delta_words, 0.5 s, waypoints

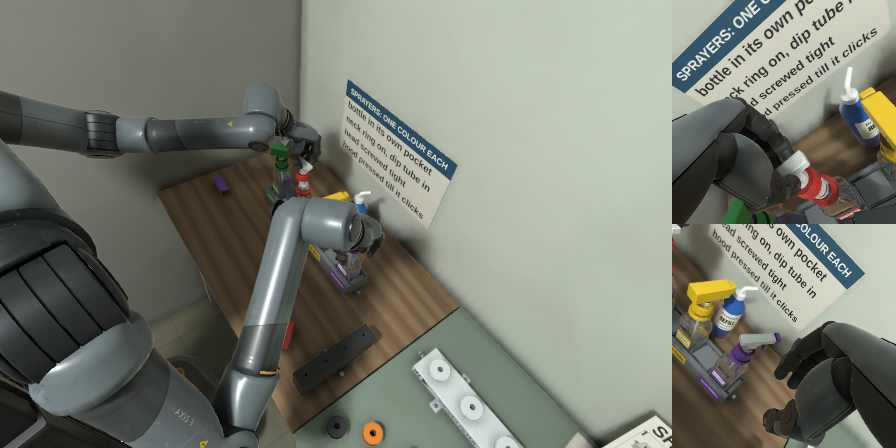R 89 619 445, -1 100 0, 65 0 76, 33, tips 17 22 123, 26 72 124, 6 71 124, -15 71 121. L -23 648 746, 0 100 0, -78 0 -62, 12, tips 17 -33 123, 25 -62 125, 6 -61 124, -14 -59 121. Base. Camera 907, 7 77 64, 100 -9 0

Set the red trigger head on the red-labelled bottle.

R left 1 up 1 away 1t500500500i500500500m500500500r500500500 L down 8 away 2 tipaway 0 close 12t502479493i499513496m500506498r500504499 B500500500
